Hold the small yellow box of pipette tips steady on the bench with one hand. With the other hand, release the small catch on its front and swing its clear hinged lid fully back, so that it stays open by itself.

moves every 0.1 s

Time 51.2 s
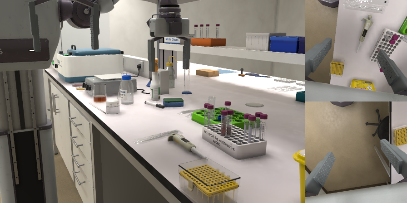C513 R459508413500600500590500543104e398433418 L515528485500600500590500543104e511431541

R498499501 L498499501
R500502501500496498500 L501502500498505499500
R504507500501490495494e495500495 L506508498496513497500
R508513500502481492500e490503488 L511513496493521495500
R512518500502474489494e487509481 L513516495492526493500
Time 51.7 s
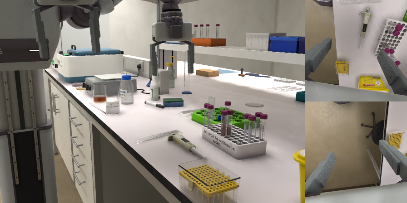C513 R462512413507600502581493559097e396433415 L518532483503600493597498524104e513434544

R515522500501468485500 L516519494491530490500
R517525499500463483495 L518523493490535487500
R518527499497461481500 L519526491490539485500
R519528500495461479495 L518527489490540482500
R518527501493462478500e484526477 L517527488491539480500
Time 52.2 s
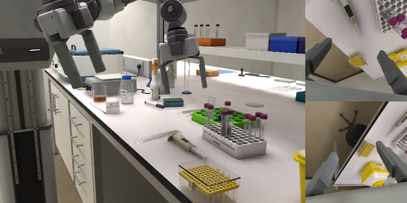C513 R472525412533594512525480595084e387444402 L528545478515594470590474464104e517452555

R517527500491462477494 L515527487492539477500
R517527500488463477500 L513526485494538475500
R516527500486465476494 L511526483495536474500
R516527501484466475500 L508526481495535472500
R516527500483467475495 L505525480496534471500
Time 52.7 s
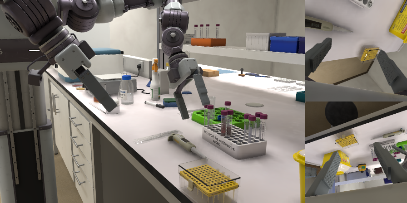C513 R481539412558579520460506592073e380459392 L534559470527581447533441427104e519464560

R516527501481469474500e493537488 L501523478497532468500
R515526501479471473495 L497521476498531467500
R514526501477473473500 L494519475498529465500
R514526501475474472495 L490517473499527464500
R515526502474476471500 L488514472500525462500
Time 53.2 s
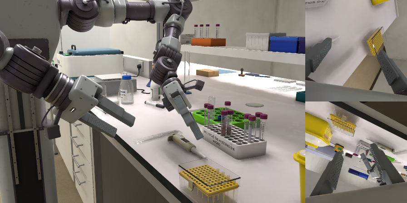C513 R489552413578557528438559552060e377478387 L531569457536561429459442430104e524482555

R514525502473478471495 L486512472500523461500
R516528503472481471500 L484513469501521461500
R518532505472484472497 L481514465501518461500
R521536506475487476500 L482516461501514466500
R523535507479491480500 L485518461501510471500
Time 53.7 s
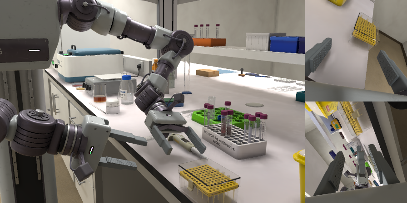C513 R499568414589532532466594501053e382504391 L524577439542537417415484450104e524513542

R520528507485494485500 L492515467501507479500
R514519507490496490500 L497511478501504486500
R508508504495498494500 L500505489501502492500
R502502503 L499502497500501497500
R499499501
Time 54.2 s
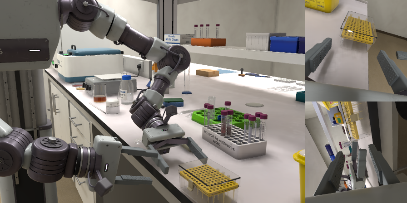C513 R504575416591524533478597488053e389518400 L523581431544530415411500454104e520526534

hold
hold
hold
hold
R498498501 L498498501
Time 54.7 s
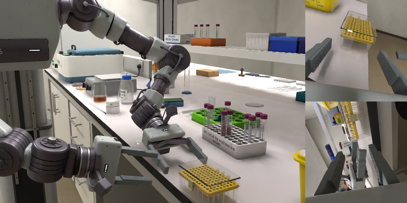C513 R504575416591524533478597488053e389518400 L523581431543530415411500454104e520526534

R497498501499500500500
R497498501 L498498501
hold
hold
hold
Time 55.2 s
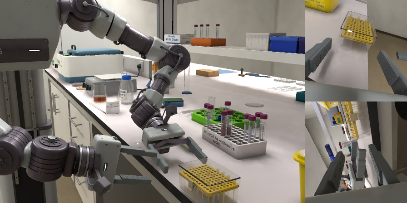C513 R504575416591525533478597488053e388518399 L523581431543530415411500454104e520526534

L500501497
L502504493
L505507487
L507509484
L508509482
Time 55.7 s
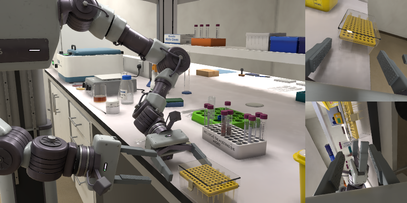C513 R504575416591525533478597488053e388518399 L526584426544530415411500454104e520528531

L508508483
L507506485
L505503488
L504501491
L501500495
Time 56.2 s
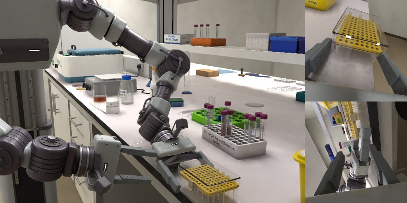C513 R504575416591525533478597488053e388518399 L529587419544530415411500454104e519530526

L500499498
hold
L499499500
L498499500500500500475
hold
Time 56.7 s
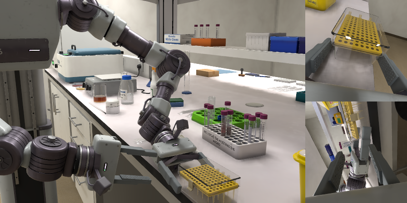C513 R504575416591525533478597488053e388518399 L529587419543531415411500454098e519530526

hold
hold
hold
hold
R499499501 L499499502
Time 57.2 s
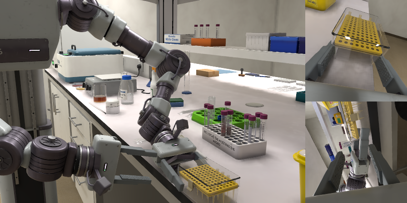C513 R504575416591525533478597488053e388518399 L529587418543531415411500454083e519530526

R503500501500501500500 L496499505500500500495
R508502502500503500500 L493499510
R514504503499505499500 L487499518
R518506505499506499500 L483499525500499500500
R520506505499506499500 L483499526
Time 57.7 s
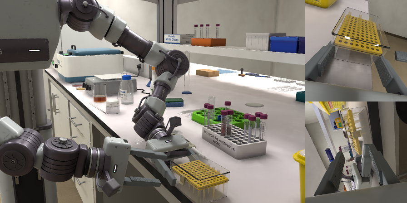C513 R511578417593524526478597488053e392521403 L524587426544531416411500454083e519530530

R518505504499505500500 L487499521e499500506
R513504502499504500500 L492499512
R508503502 L495499504
R503500501
hold
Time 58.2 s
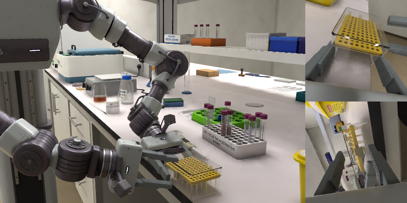C513 R516579418594525522477597489053e397524408 L522587431544531416412500453083e518530532

hold
hold
R503500502
R507501503
R508502504
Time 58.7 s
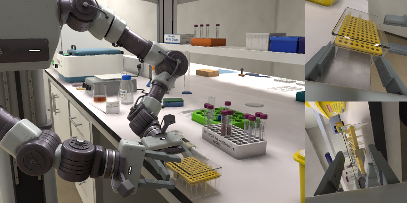C513 R518580419594525522478597489053e398525410 L522587430544531416411500454083e518530532

R507501503499500500500
hold
R500499501
hold
R498499501500500500479
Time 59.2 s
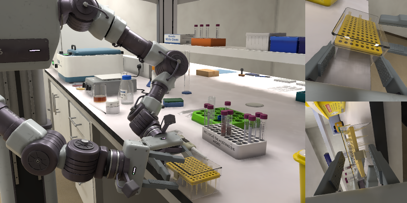C513 R520580419594525522477597488053e400526412 L522587431544531416412500453083e518530532

hold
hold
hold
hold
hold
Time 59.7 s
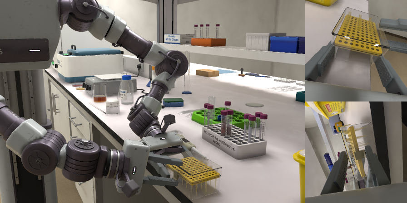C513 R520580419594525522477597488038e400526412 L522587431544531416411500454083e518530532

R499499500500500499492
hold
R498499500499500502500
R497499500496500507500e500488492
R497499499494500511500
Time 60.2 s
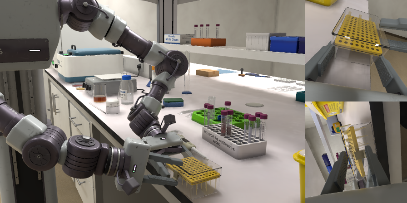C513 R520580419593530521473595485038e400524411 L522587430544531416412499453083e518530532

R496499499493500513500
R497497500493500512500 L498499501
R498496500494500510500
R499494501496500507500
R500493501497500505500
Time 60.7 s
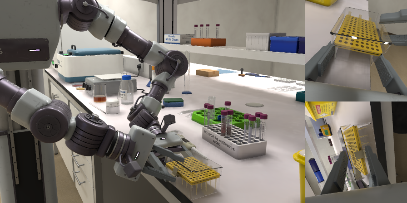C513 R519578419587546518458588478038e402512406 L522587430544531416412500453083e518530532

R500493501
hold
hold
R498499500499500501500
hold
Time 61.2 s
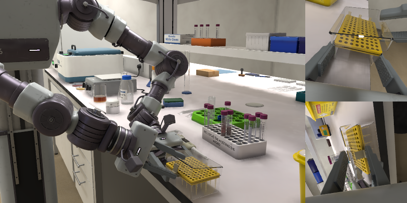C513 R520577419586547517457587477038e403510406 L522587430544531416412500453083e518530532

hold
R499500501499500501510
hold
R499497502500499500500
R500491501501499499500
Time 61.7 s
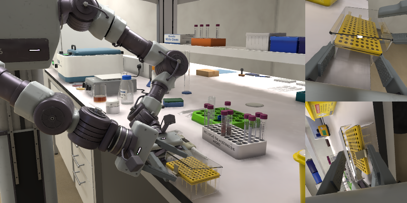C513 R520577419586548518456587477048e403509406 L522587431544531416411500454083e518530532

R501483502502500497504
R504472504503501493500
R506464506505501489500
R511458508507501485500
R515456509507502484500
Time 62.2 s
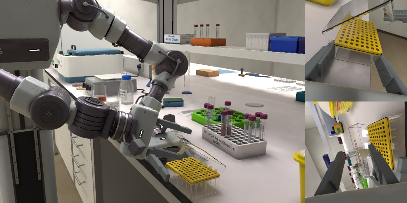C513 R524562421593532520471594484052e401509404 L522587431544531416411500453083e518530532

R522461513505503488500
R528466516503503493500
R533477520501503496500
R535487520
R531496519
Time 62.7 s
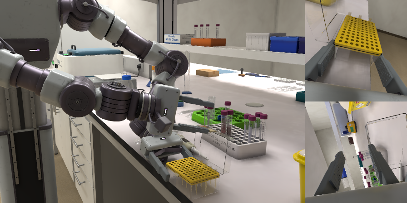C513 R540550430596522517480597489052e410510412 L522587431544531416411500454083e518530532

R524500514
R514502509
R507502505
hold
R500500502
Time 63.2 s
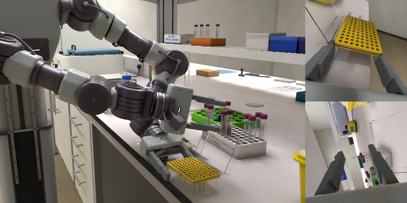C513 R546551433596522516479597489051e417512421 L522587431544531416412498453083e518530532

hold
hold
hold
R489498498e496495491
R477495494e485492476
